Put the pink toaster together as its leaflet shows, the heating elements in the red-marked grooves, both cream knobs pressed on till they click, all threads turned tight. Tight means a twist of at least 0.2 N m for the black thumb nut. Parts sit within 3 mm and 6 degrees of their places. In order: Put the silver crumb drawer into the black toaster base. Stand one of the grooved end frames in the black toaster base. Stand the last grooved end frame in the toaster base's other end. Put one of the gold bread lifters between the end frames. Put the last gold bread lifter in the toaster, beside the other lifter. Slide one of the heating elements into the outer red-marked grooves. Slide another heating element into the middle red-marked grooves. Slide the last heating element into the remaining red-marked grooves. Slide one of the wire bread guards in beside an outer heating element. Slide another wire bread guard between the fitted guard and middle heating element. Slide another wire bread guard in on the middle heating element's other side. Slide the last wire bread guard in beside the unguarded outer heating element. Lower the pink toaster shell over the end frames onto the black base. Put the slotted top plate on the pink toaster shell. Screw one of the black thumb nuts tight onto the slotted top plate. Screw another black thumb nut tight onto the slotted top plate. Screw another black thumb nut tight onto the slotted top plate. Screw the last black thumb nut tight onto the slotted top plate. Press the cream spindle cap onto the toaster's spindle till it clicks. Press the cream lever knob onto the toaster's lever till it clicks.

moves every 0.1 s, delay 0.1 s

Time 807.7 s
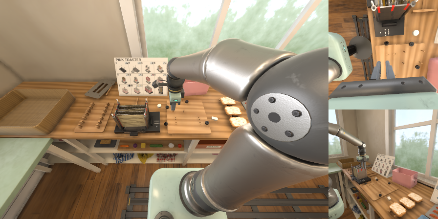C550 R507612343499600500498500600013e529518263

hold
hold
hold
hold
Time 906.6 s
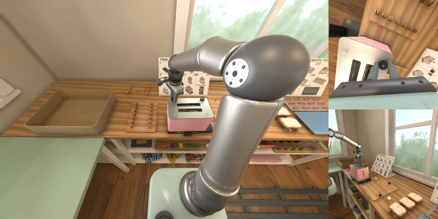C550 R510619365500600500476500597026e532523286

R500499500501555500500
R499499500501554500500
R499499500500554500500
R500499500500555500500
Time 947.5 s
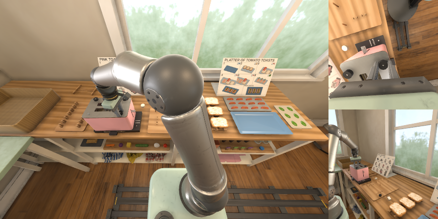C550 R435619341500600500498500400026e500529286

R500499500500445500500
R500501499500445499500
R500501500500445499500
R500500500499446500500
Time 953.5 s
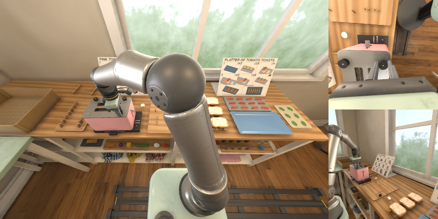C550 R435619341500600500492500400025e498529285

R499499499500528500500
R499499499500514500500
R499499500500505500500
hold
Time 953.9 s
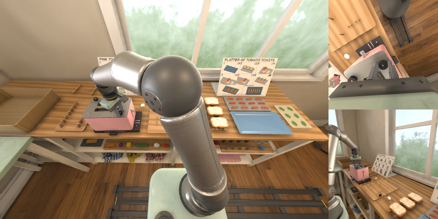C550 R435619341500600500457500410025e497529284

hold
R499499500500483500510
R499499500500465500508
R500499500500454500500
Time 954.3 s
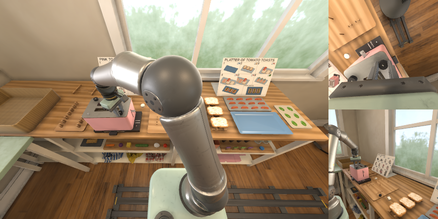C550 R435619341500600500473500404035e498529285

R501500500500448500500
R500501500500445500500
R500501500500445500500e507501510
R500500500500446500500
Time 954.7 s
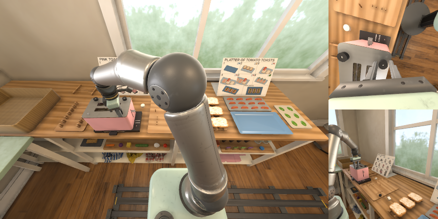C550 R435619341500600500549500413033e501529288

R501500500500446500500
R500500499500445499500
R500500500500446499500
R499500501499446500500
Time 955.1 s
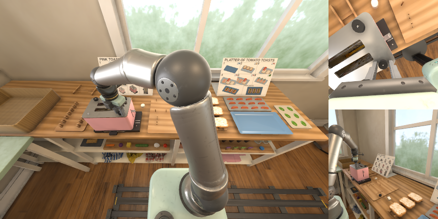C550 R435619341500600501598500478033e504529291

R500500500499445500500
R501500500500445500500
R500500499500446500500
R500500500500446500500
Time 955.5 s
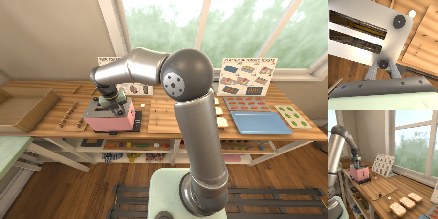C550 R435619341500600500582500558033e506530294

R500500501500446500500e508504512
R500500500500446500500
R500500500500446500500
R500500500500445500500
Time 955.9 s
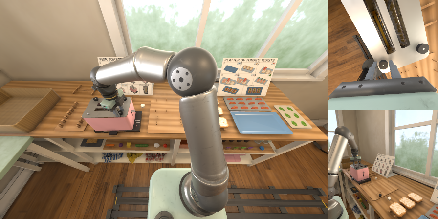C550 R435619341500600500513500599033e510531299

R500500500500445500500
R500500500500445500500
R500500500500446500500
R500500500500446500500
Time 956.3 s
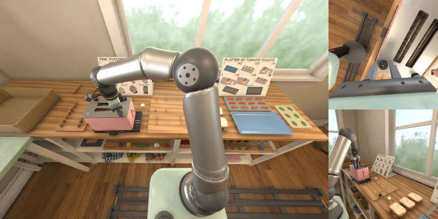C550 R435619341500600500435500576033e513534304

R500501500500447500500e509509517
R500500500500452500500
R500500501500461500500
R500500500500478500500
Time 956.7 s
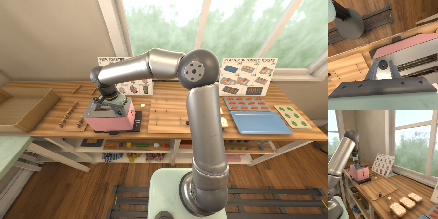C550 R435619341500600500400500510033e517537310

R500500500500493500500
hold
R500500500500500500500
hold
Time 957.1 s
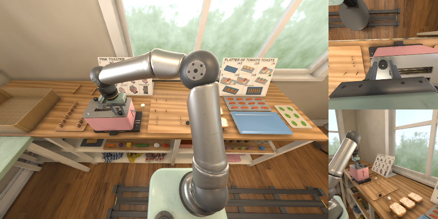C550 R435619341500600500400500497033e517538311

R500500500500502500485
R500500500500513500500
R500500500500526500500
R500501500500540500500
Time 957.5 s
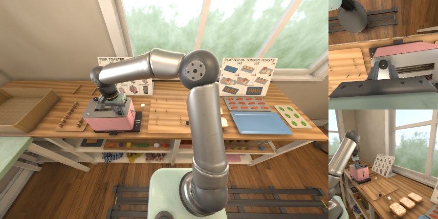C550 R435619341500600500401500517025e516536309

R500501500500550500500
R500500500500554500490
R500500500500554500500
R500500500500554500500
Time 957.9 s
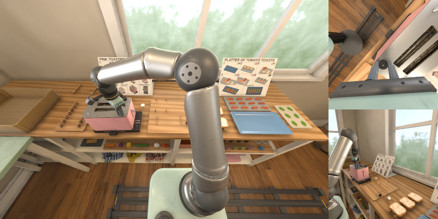C550 R435619341500600500443500582025e512533303

R500500500500555500500
R500500500500555500500
R500500500500555499500
R500500500500554499500
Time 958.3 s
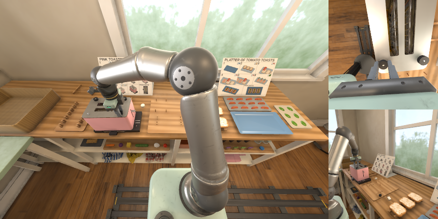C550 R435619341500600500523500597025e509531297

R500500500500554500500
R500500500500555500500
R500500499500554500500
R500500499500554500500
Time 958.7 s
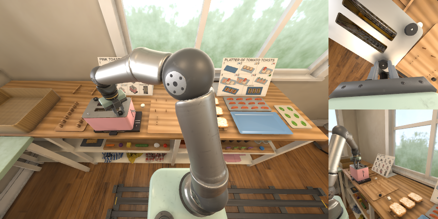C550 R435619341500600500588500548025e505530293

R500500499500555500500e496499495
R500500500500555500500
R500500500500554500500
R500500499500554500500
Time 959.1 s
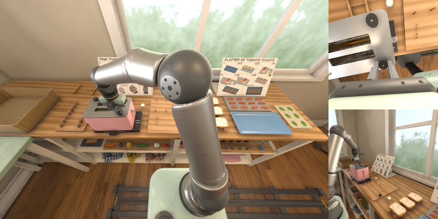C550 R435619341500600500594500467025e503529290

R500500499500554500500
R500500500500555500500
R500500500500553500500
R500500500500545499500
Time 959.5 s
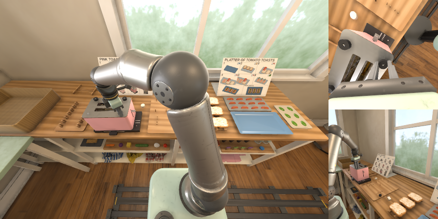C550 R435619341500600500541500409024e501529287

R500500500500534499500
R501500500500519500500
R501500500500507500500
hold
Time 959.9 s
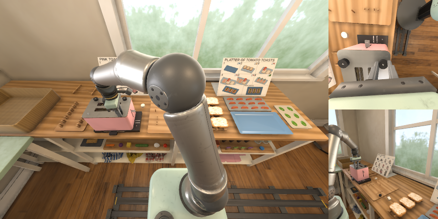C550 R435619341500600500511500401024e500529286

hold
R501500500500502500510
hold
hold
hold
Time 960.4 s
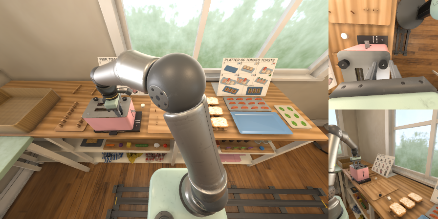C550 R435619341500600500510500400034e500529286

R499496500
R500490500
R502484500500499500500
R506480500500497500500
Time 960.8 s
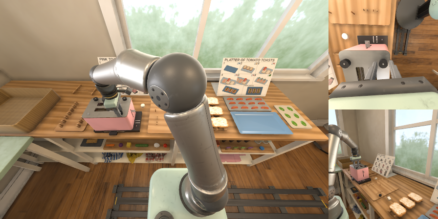C550 R435616341500600500510500400034e501528285

R515486501500493500504
R526499503500489500500
R538510505500485500500
R548516505500481500500
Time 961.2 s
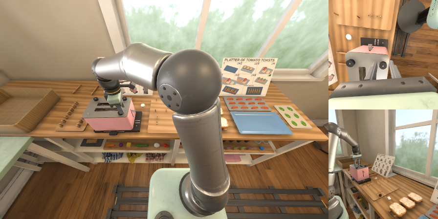C550 R443613342500600500522500403034e507525282

R554519505500478500500
R556521506500477499500
R556521506500477499500
R556520506500477500500
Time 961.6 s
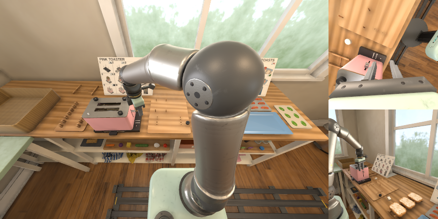C550 R467621344500600500553500415038e517522278

R556520506500476500500
R556521507500476499500
R556521507500477499500
R556520506500477500500
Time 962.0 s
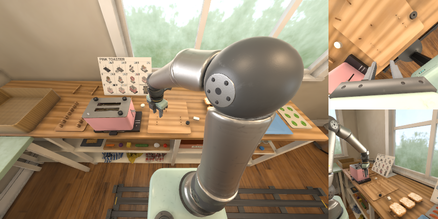C550 R492631346500600500580500440038e523521278

R556520506500477500500
R556521506500477499500
R552520505500478499500
R547517505500480500500
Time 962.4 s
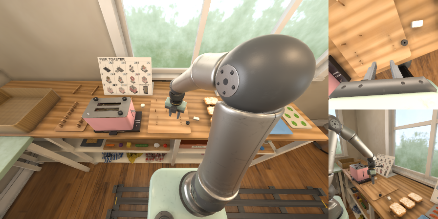C550 R517640348500600500596500471038e528521282

R540514504500483500500
R531511503500486499500
R522508503500490499500
R515506502500494500500
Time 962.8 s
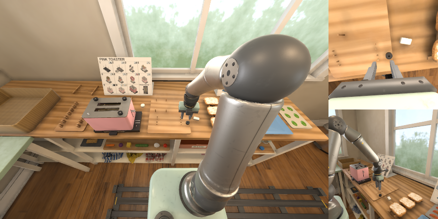C550 R533646350500600500600500494038e532523286

R508503501
R503500500
hold
hold
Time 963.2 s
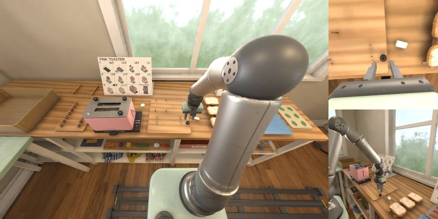C550 R536647350500600500600500498038e533523287

R500507500
R500515500
R500524499
R500528499500499499500
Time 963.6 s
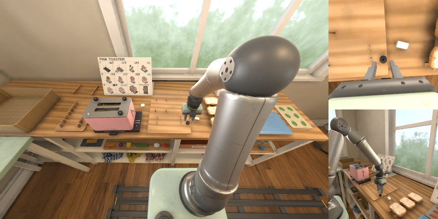C550 R536653350500600500600500498038e533525292

R500523499
R499514500500500500500
R500507500
R500504500
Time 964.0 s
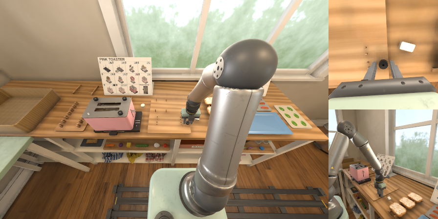C550 R536660350500600500600500498038e533528297

hold
hold
R500500500500500500480
hold
